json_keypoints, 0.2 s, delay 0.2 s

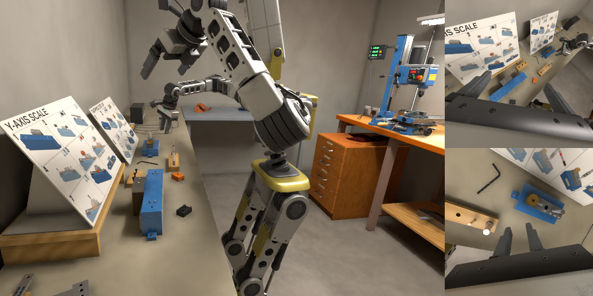R 410 -399 143, 19 -18 -97, 54 -80 25, 30. L 423 188 452, 41 -62 -67, -79 -60 8, 110. Base. Camera 449 893 480, -25 -92 -32, -97 24 5
{"right": {"points": [386.7, -377.8, 259.2, 396.2, -378.9, 137.0, 423.0, -418.9, 149.6]}, "left": {"points": [374.3, 263.2, 532.0, 371.5, 149.3, 456.9, 474.7, 227.6, 446.7]}, "base": [0.0, 0.0, 0.000]}

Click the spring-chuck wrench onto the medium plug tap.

{"right": {"points": [371.7, -339.3, 255.1, 364.3, -365.9, 135.7, 413.1, -371.0, 144.2]}, "left": {"points": [374.4, 263.4, 531.9, 371.6, 149.5, 456.8, 474.8, 227.9, 446.6]}}
